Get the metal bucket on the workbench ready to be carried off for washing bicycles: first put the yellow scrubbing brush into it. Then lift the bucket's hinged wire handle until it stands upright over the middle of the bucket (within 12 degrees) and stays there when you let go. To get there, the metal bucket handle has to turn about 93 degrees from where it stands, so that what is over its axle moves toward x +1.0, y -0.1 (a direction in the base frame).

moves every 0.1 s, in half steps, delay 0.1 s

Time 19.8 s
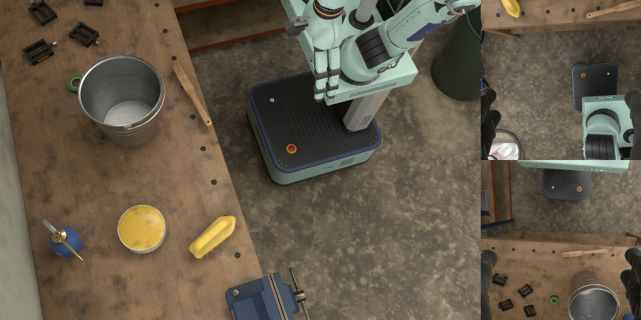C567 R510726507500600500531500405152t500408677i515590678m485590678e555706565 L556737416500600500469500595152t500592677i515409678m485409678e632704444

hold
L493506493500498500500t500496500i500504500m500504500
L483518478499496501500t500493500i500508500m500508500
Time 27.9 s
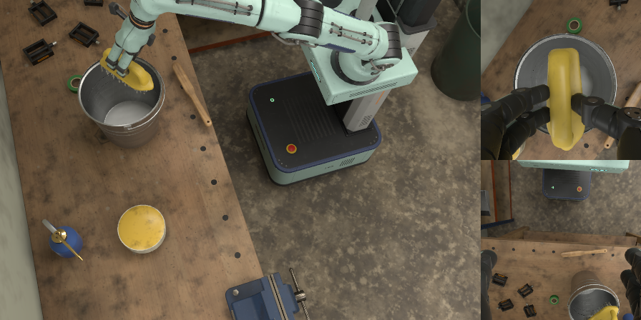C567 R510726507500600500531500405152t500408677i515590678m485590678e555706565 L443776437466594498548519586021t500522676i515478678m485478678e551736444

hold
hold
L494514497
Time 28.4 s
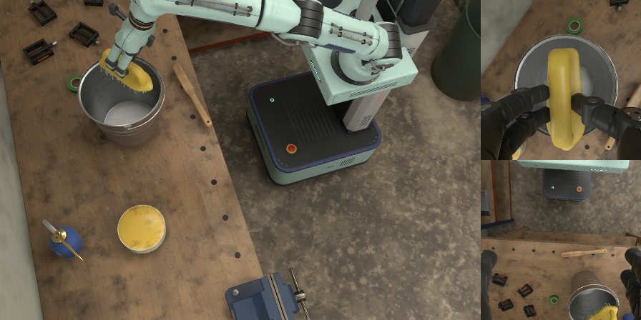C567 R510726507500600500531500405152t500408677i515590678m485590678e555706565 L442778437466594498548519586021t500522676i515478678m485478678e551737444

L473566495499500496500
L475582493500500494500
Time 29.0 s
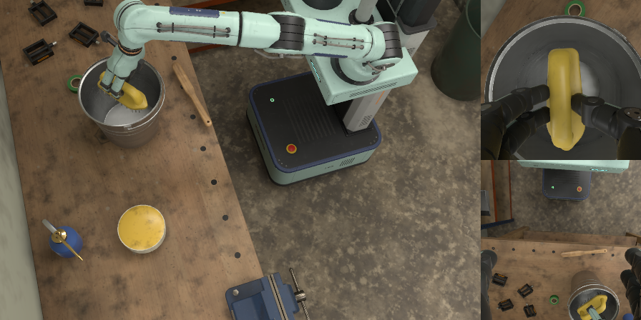C567 R510726507500600500531500405152t500408677i515590678m485590678e555706565 L435806435473596499549514586021t500522676i515478678m485478678e541751442

L493596498502500493500
L493586498
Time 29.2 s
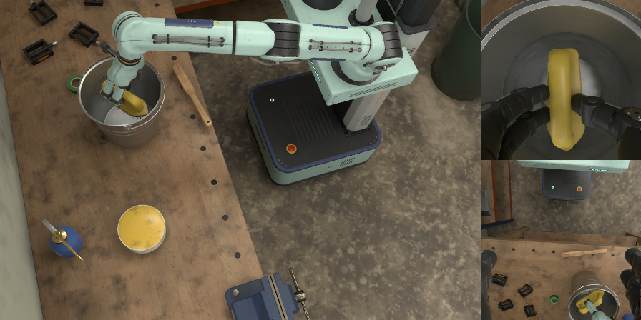C567 R510726507500600500531500405152t500408677i515590678m485590678e555706565 L434814435475597500550513586021t500522676i515478678m485478678e540753442

L496578498500500497500
L499570499
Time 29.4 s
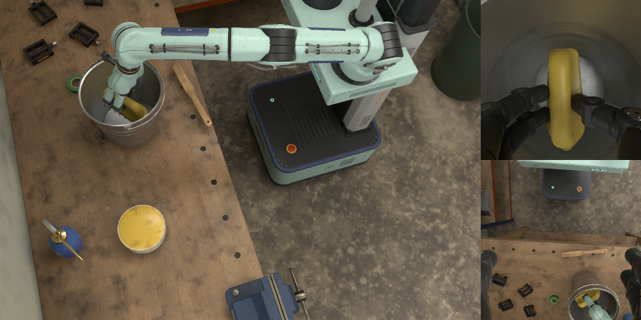C567 R510726507500600500531500405152t500408677i515590678m485590678e555706565 L433825435477597500550512586021t500522676i515478678m485478678e538758440

L499568501
L499558501
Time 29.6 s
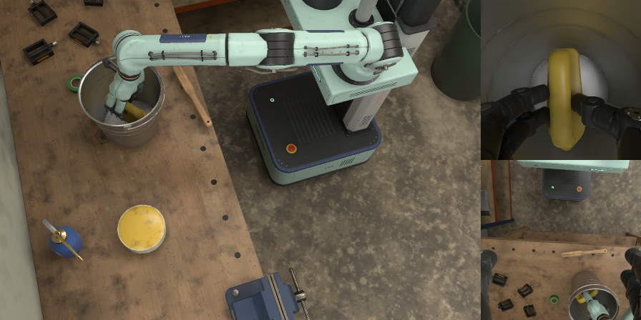C567 R510726507500600500531500405152t500408677i515590678m485590678e555706565 L433833435477597500550512586021t500522676i515478678m485478678e537761439

L500546500
L500528500
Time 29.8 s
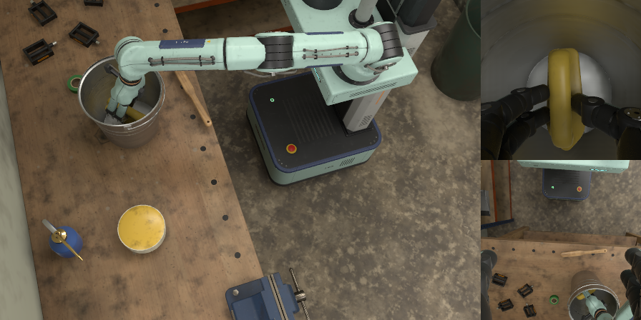C567 R510726507500600500531500405152t500408677i515590678m485590678e555706565 L433837435477597500550512586021t500522676i515478678m485478678e537761438

L500514500t500493498i500506498m500506498
L500506500t500498499i500502499m500502499
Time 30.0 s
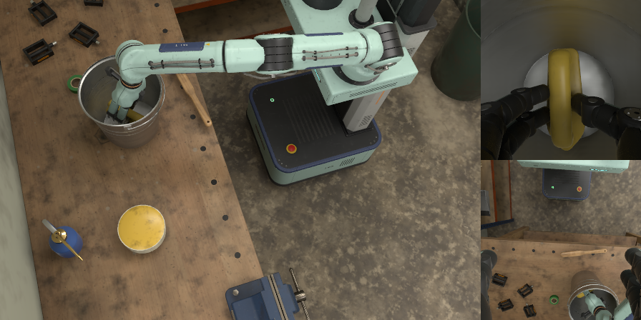C567 R510726507500600500531500405152t500408677i515590678m485590678e555706565 L433840435477597500550512586021t500522676i515478678m485478678e537763437

L500504500t500501500i500499500m500499500
hold
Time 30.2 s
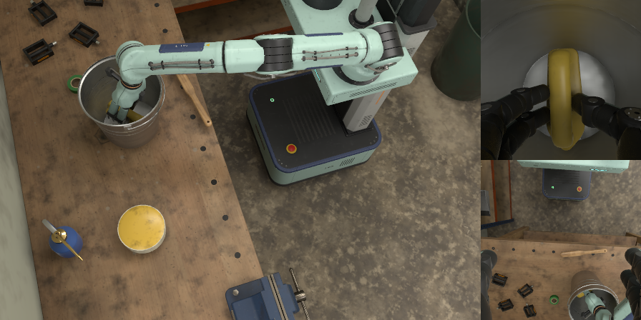C567 R510726507500600500531500405152t500408677i515590678m485590678e555706565 L433840435477597500550512586023t500523676i515478678m485478678e537763437

Li500499500m500499500
Lt500501500i500499500m500499500
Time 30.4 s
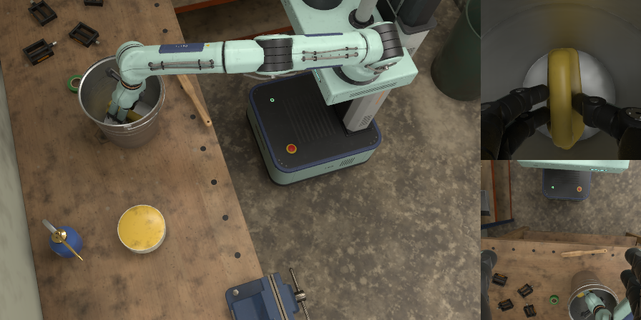C567 R510726507500600500531500405152t500408677i515590678m485590678e555706565 L433840435477597500550512586025t500524676i515477678m485477678e537763437

Lt500503500i500497500m500497500
Lt500506500i500495500m500495500
L501496499t500502500i500498500m500498500
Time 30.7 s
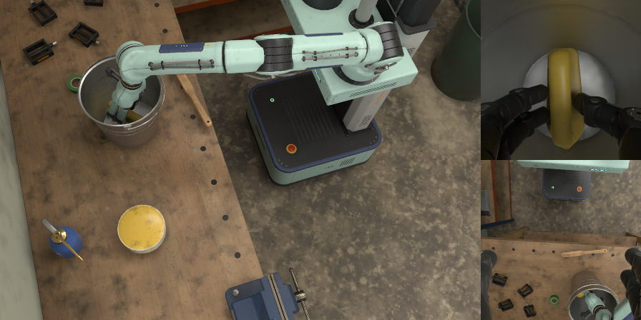C567 R510726507500600500531500405152t500408677i515590678m485590678e555706565 L433840435477597500550512586028t500526676i515476678m485476678e537763437

L503476500t500504500i500496500m500496500
L503452500t500506500i500494500m500494500
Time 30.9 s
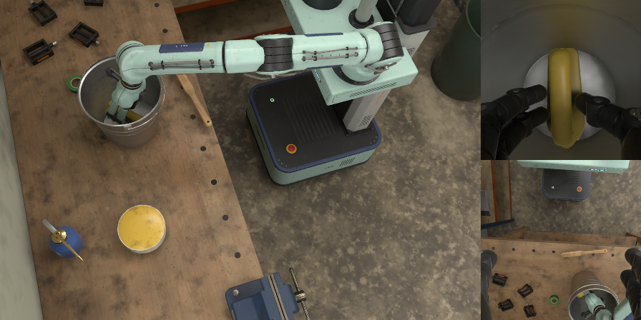C567 R510726507500600500531500405152t500408677i515590678m485590678e555706565 L433839435477597500550512586033t500529676i515473678m485473678e537762437

L501422501t500509500i500491500m500491500
L504402502499500501500t500509500i500491500m500491500
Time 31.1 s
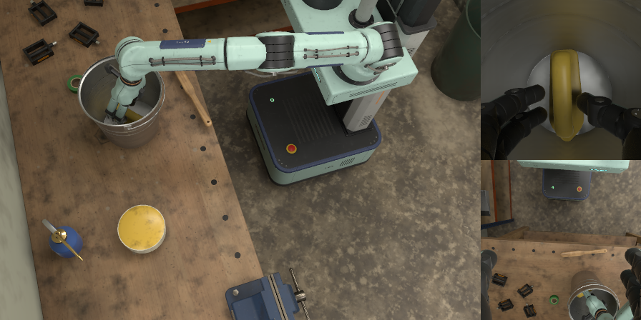C567 R510726507500600500531500405152t500408677i515590678m485590678e555706565 L433831435477597500550512586043t500534677i515469678m485469678e538759439

L508390503498500504500
L513388505497502506500e524454505
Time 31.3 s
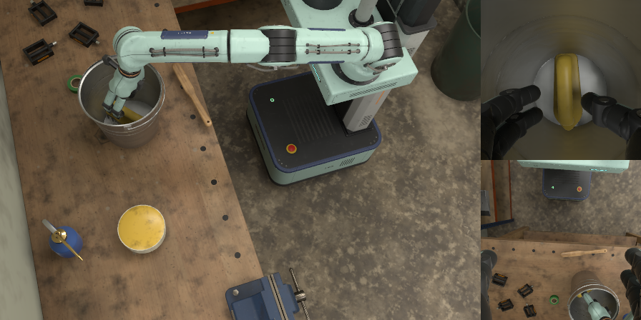C567 R510726507500600500531500405152t500408677i515590678m485590678e555706565 L434823435476597499550513586051t500538677i515464678m485464678e539757440

L515388502495504507500e528452504
L520390504495506510500i500499500m500499500
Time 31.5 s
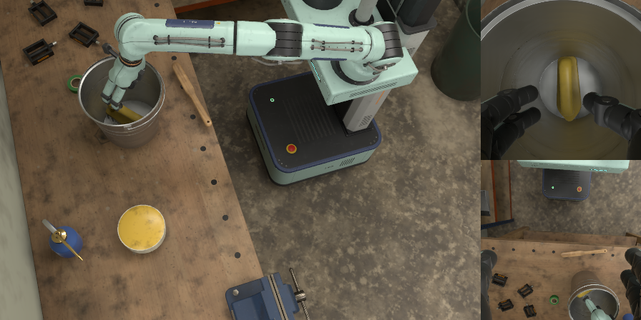C567 R510726507500600500531500405152t500408677i515590678m485590678e555706565 L435811436473596498550515585054t500539677i515463678m485463678e541752440

L529396508491510511500
L538410512487516512500
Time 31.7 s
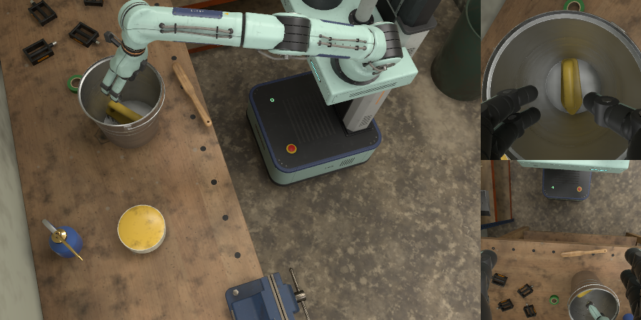C567 R510726507500600500531500405152t500408677i515590678m485590678e555706565 L437799436470595497551519584055t500539677i515462678m485462678e545746441

L543444512485520511500
L548476511484524509500
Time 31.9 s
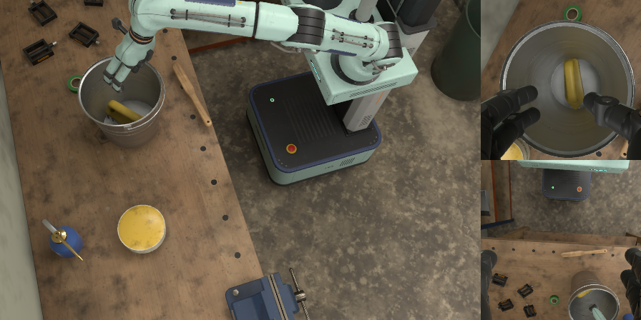C567 R510726507500600500531500405152t500408677i515590678m485590678e555706565 L441790437465593494556526579055t500539677i515462678m485462678e552738440

L550494511481528509500
L556498514478530509500
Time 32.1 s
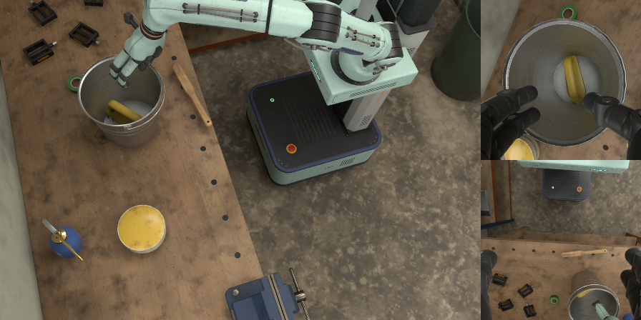C567 R510726507500600500531500405152t500408677i515590678m485590678e555706565 L447789438460591491563535569055t500539677i515462678m485462678e564728436

L559502514477530510500
L559508514477530510500e579460482
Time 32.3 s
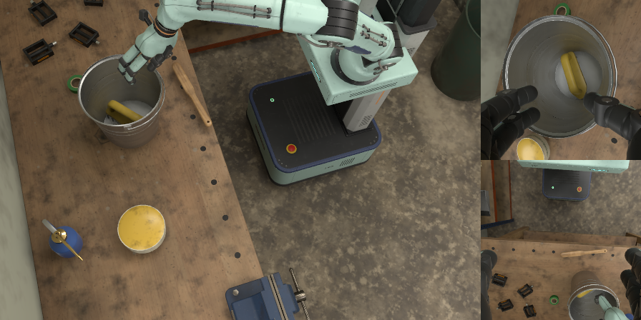C567 R510726507500600500531500405152t500408677i515590678m485590678e555706565 L452789439456589489568541561055t500539677i515462678m485462678e568725435

L556518511478530509500
L552526512478532509500
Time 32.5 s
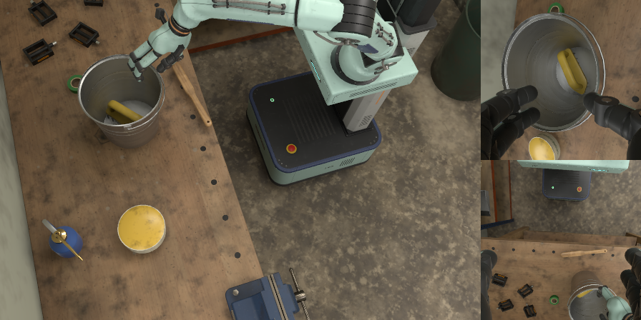C567 R510726507500600500531500405152t500408677i515590678m485590678e555706565 L459791441450585486573550547055t500539677i515462678m485462678e580719433

L542542510478530509500
L532558509481528509500
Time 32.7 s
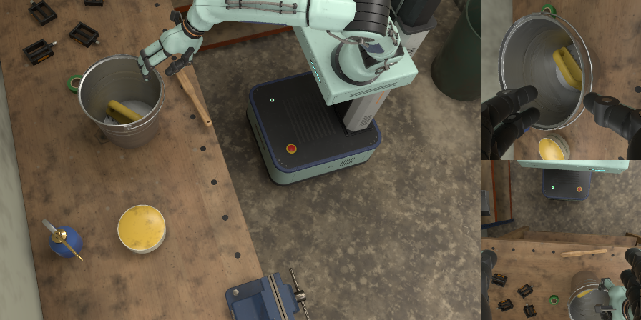C567 R510726507500600500531500405152t500408677i515590678m485590678e555706565 L463793442446583485575555537055t500539677i515462678m485462678e584717433

L520558504486522505500
L510544502490514504500
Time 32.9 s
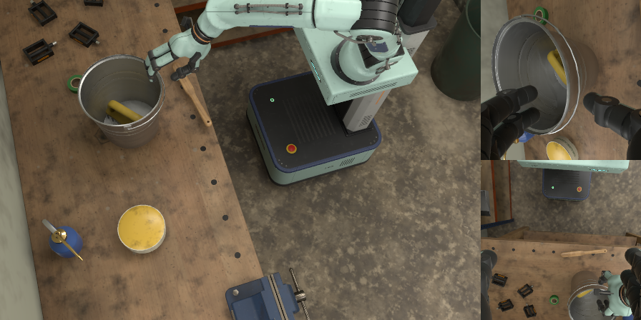C567 R510726507500600500531500405152t500408677i515590678m485590678e555706565 L466801442442580485576560524055t500539677i515462678m485462678e588716432

L504524502494508503500
L503508503
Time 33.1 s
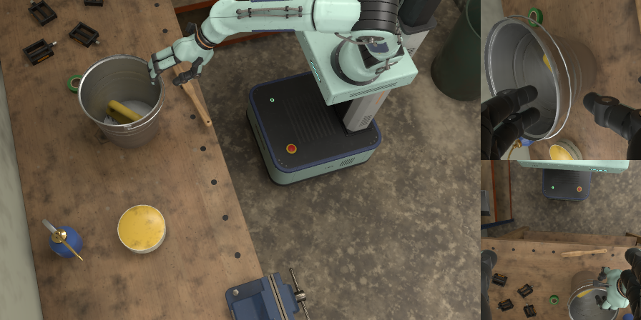C567 R510726507500600500531500405152t500408677i515590678m485590678e555706565 L467804443440579485576562520055t500539677i515462678m485462678e588716432

hold
hold
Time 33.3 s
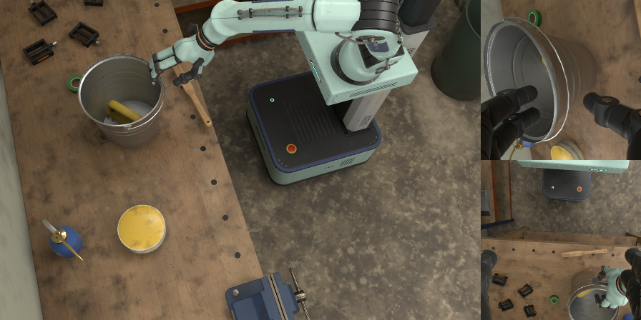C567 R510726507500600500531500405152t500408677i515590678m485590678e555706565 L467804443440579485576562519055t500539677i515462678m485462678e588716432

hold
L489516497
L478530493
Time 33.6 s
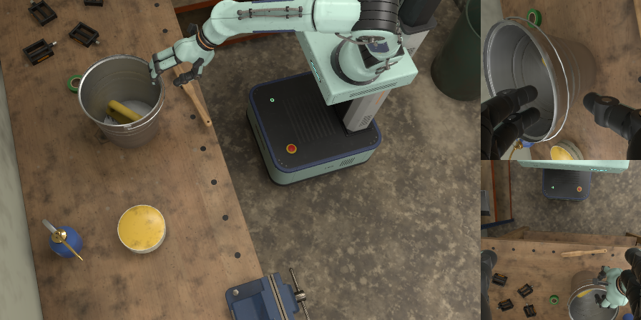C567 R510726507500600500531500405152t500408677i515590678m485590678e555706565 L467804443440579485576562520055t500539677i515462678m485462678e588716432

L466534490
L464524490
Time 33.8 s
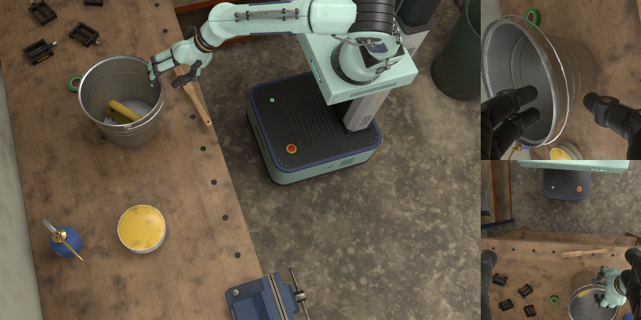C567 R510726507500600500531500405152t500408677i515590678m485590678e555706565 L465807442440579485576562519055t500539677i515462678m485462678e585717432

L472510493
L485496495
